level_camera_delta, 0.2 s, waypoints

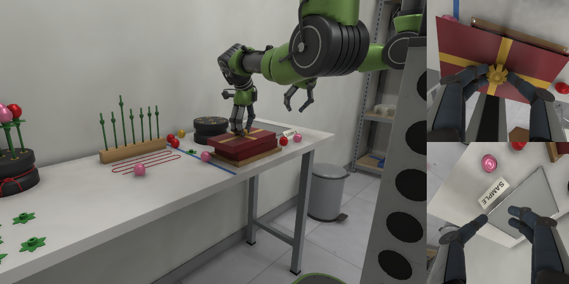R 339 207 1088, -19 97 17, -98 -18 -8, 35, tips 0 -26 145, 12 25 147, -12 26 146. L 99 239 858, -2 100 -3, 62 4 78, 28, tips 0 23 145, 12 -23 146, -12 -22 146. Base. Camera 334, 0 31 95, 100 1 0

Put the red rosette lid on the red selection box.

R500500500500500500499t500501500i500500500m500500500 L515503516501500501486t500488496i500510497m500510497 B500500500
